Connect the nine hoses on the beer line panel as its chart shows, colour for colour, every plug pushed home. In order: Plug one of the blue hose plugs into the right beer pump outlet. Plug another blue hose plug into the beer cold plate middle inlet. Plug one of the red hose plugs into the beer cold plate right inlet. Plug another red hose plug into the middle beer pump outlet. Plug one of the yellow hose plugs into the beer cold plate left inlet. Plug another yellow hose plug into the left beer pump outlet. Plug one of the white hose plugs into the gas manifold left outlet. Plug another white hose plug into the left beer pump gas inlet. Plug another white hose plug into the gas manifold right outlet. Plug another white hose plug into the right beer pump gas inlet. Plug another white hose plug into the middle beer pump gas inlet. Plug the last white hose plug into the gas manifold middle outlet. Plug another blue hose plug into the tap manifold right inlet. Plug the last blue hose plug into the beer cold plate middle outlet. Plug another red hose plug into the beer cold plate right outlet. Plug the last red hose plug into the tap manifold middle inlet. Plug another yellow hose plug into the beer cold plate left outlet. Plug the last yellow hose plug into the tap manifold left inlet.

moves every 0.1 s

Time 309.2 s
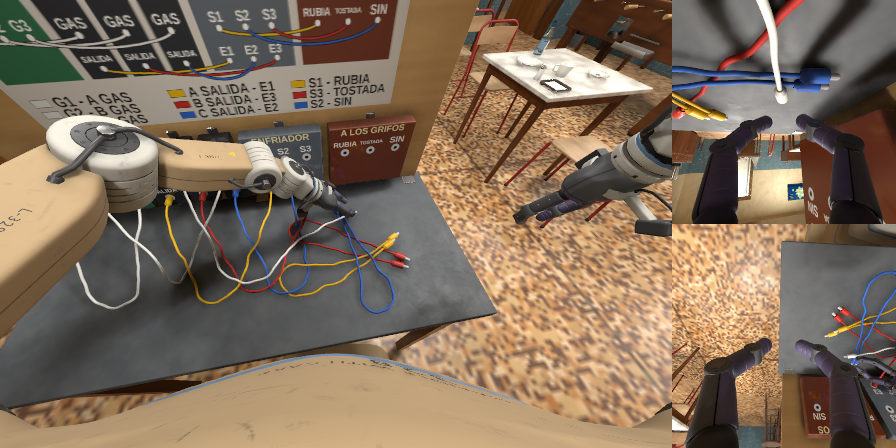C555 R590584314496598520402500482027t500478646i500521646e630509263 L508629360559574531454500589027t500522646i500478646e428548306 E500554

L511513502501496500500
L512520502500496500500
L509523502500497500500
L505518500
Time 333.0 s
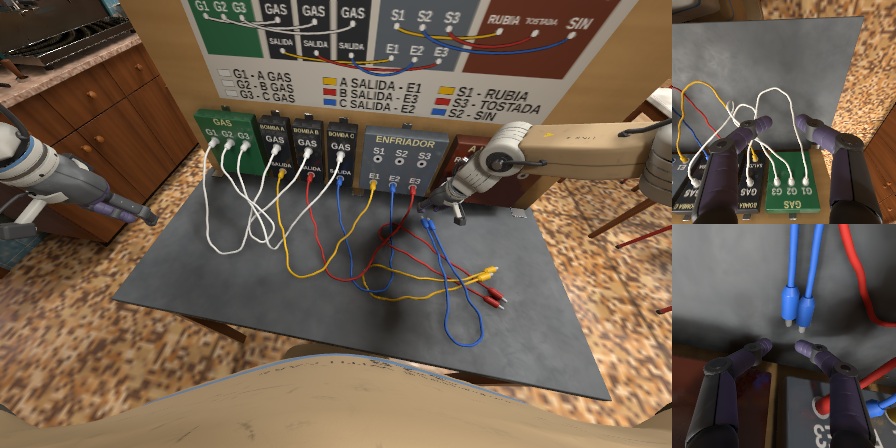C555 R572636362496594534401500488027t500478646i500521646e602540300 L409584313504598521401500517027t500522646i500478646e368510262 E500554

R500504502
R500504502
R500504501
R500504501500499500500
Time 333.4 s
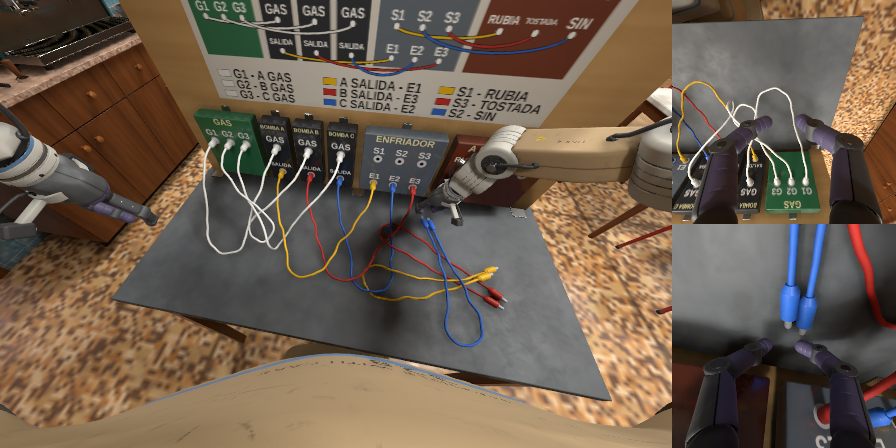C555 R571639363496594534401500487027t500478646i500521646e600542301 L409584313504598521401500517027t500522646i500478646e368510262 E500554

R501504501
R501504500500500500500
R501503497
R501501494
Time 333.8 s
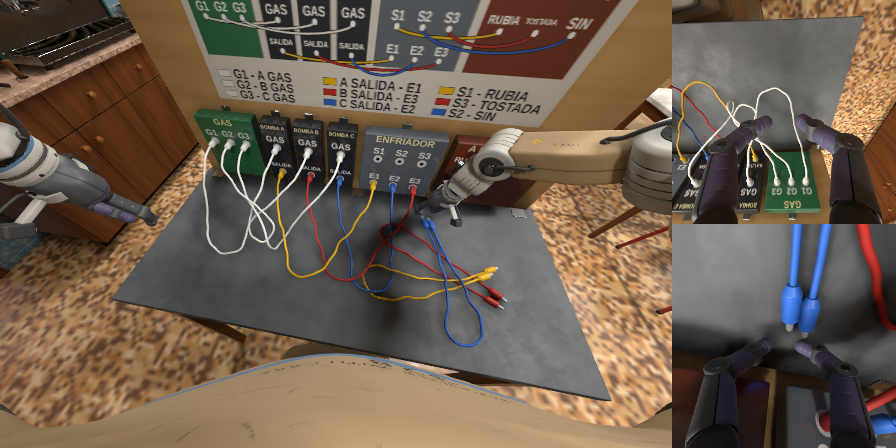C555 R572640364496594534401500487026t500478646i500521646e600543301 L409584313504598521401500517027t500522646i500478646e368510262 E500554

R501501493i500501500
R501501492
R502501492
R502500491i500501501
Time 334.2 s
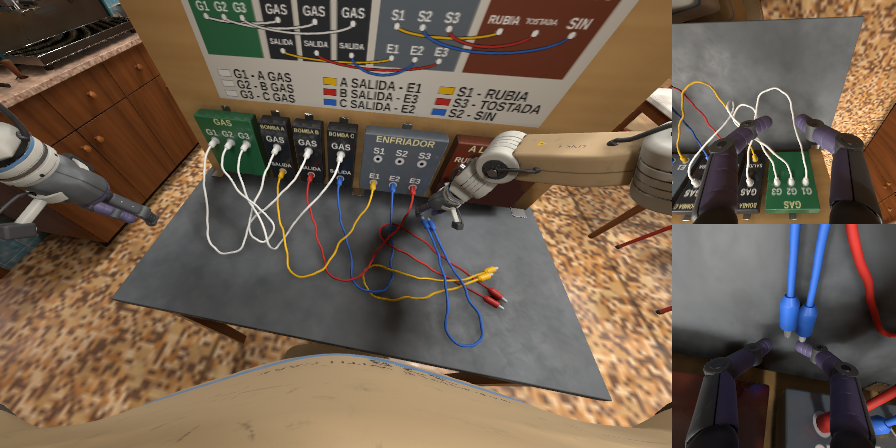C555 R572640361496594534401500487026t500478646i500521646e601542300 L409584313504598521401500517027t500522646i500478646e368510262 E500554

R502500491i500501501
R502501492
R502501492
R501501492
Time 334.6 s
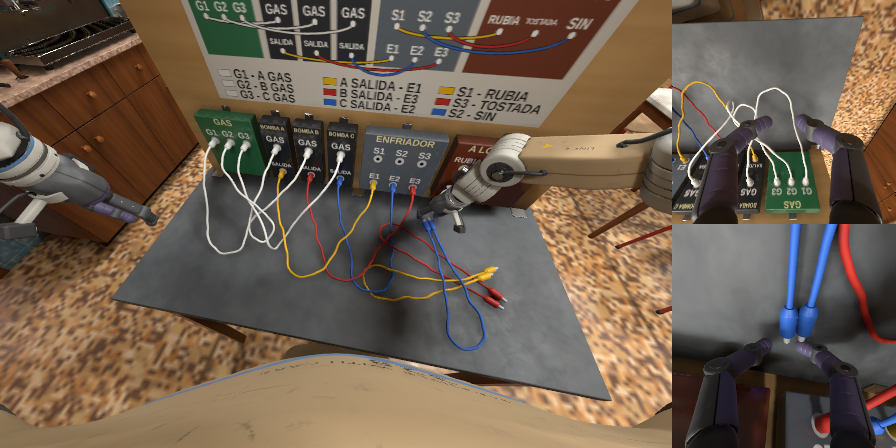C555 R572640359495594534401500487026t500478646i500521646e604542299 L409584313504598521401500517027t500522646i500478646e368510262 E500554

R501501492i500502501
R502501492
R502501491
R502501491t500500501
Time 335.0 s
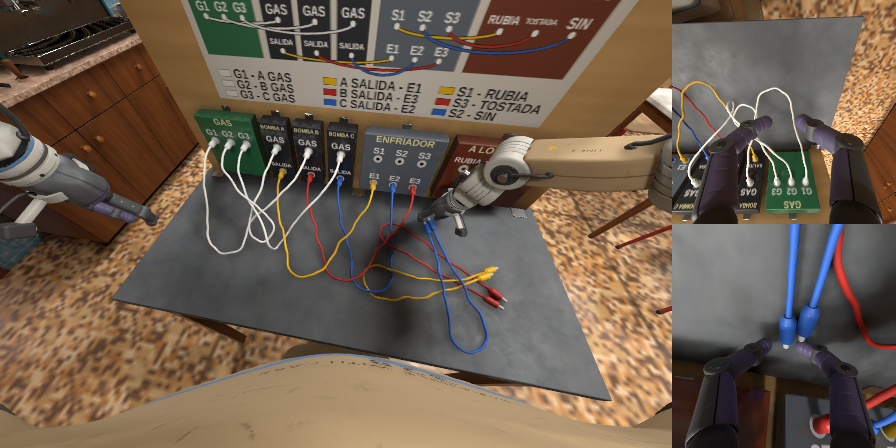C555 R573640357495594534401500487027t500478646i500521647e605542298 L409584313504598521401500517027t500522646i500478646e368510262 E500554

R502501492
R502501492
R502501491
R502501491
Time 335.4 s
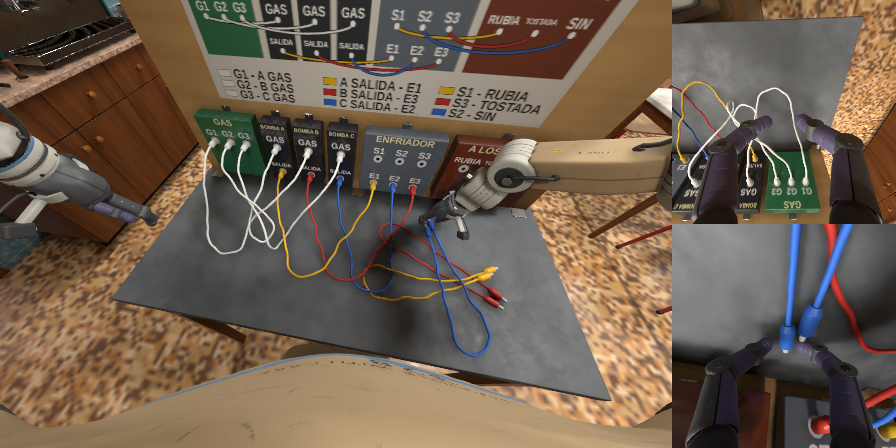C555 R573640354495594534401500487026t500479646i500522647e607542297 L409584313504598521401500517027t500522646i500478646e368510262 E500554

R502501492t500499500
R501501492
R501501491e500499500
R502501492t500499500e502498499
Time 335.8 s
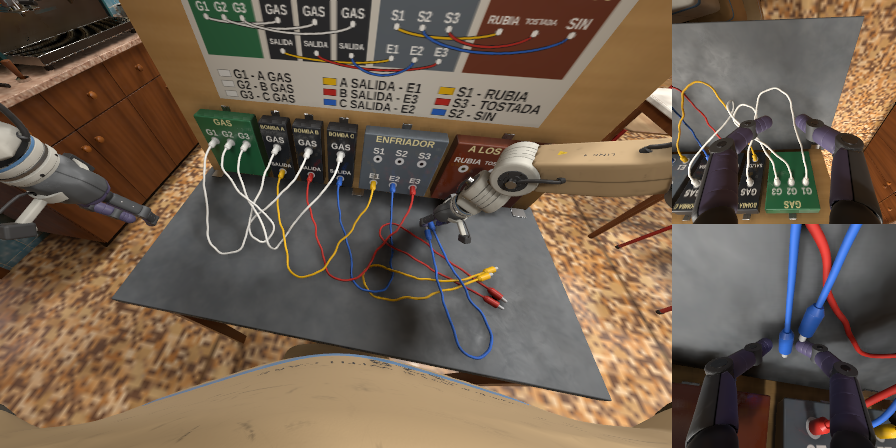C555 R573640351495594534401500487027t500478646i500522647e608541297 L409584313504598521401500517027t500522646i500478646e368510262 E500554

R502501493e500501500
R502501494i500501500e500501500
R502501495
hold
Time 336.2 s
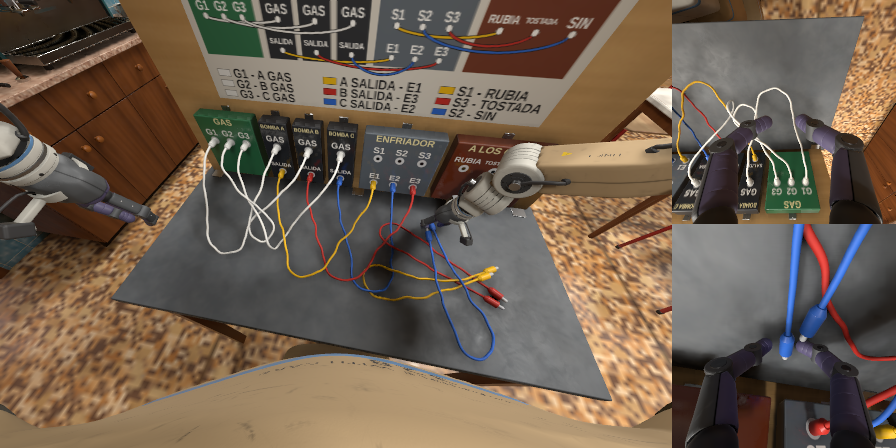C555 R573640350495594534401500487027t500478646i500522647e609540296 L409584313504598521401500517027t500522646i500478646e368510262 E500554

hold
hold
Rt500499500
Rt500505500i500495500
R500501497
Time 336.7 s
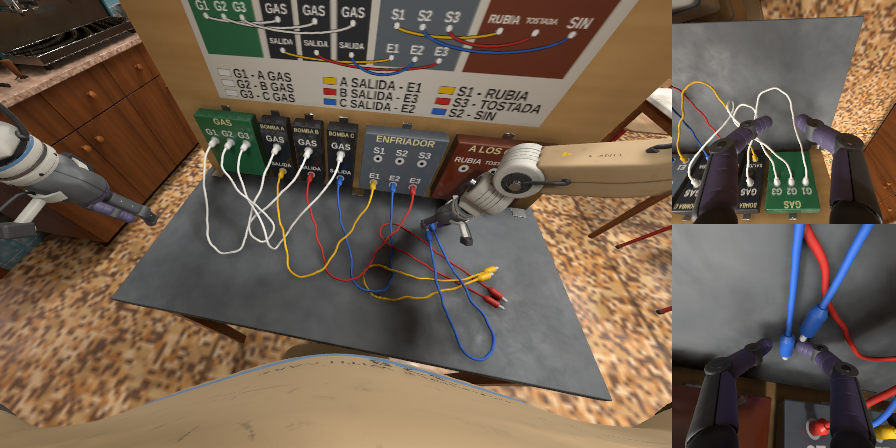C555 R573640350495594534401500487025t500480646i500521647e609540296 L409584313504598521401500517027t500522646i500478646e368510262 E500554

R500502496t500505500
R499503497t500505500i500495500
R499503497t500505500i500495500
Rt500505500i500495500
